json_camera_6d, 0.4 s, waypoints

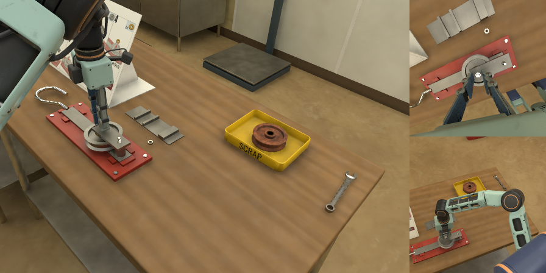R -269 -43 863, -7 77 64, 59 54 -59, 24. Base. Camera 619, 6 -77 -63
{"arm": {"position": [-0.269, -0.043, 0.863], "rotation": [0.801, -0.337, 0.495, 0.595, 0.544, -0.592], "gripper": 0.024}, "base": [0.000, 0.000, 0.000]}

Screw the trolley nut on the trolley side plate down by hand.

{"arm": {"position": [-0.269, -0.040, 0.866], "rotation": [0.706, -0.412, 0.576, 0.705, 0.489, -0.514], "gripper": 0.024}, "base": [0.000, 0.000, 0.000]}
